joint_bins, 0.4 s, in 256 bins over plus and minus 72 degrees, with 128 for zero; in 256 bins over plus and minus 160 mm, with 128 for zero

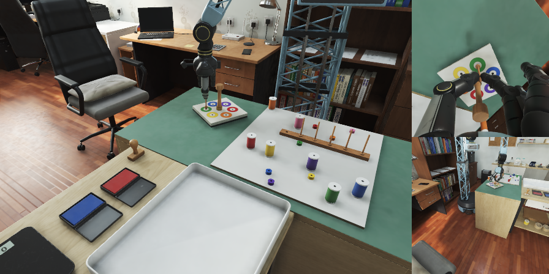R joints 23 68 -30 100 52 29 83, 485 -467 888, -10 -3 -100, -97 -21 10, 0, tips 0 -14 175, 30 94 176, 0 9 178, -30 94 176. Torso joints 757. Base. Camera 1555 -166 1390, -80 -23 -56, -26 96 -2

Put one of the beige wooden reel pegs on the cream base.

128 129 129 127 128 127 128 0 128 128 128 128 128 128 128 128 128 128 128 128 128 128 128 128
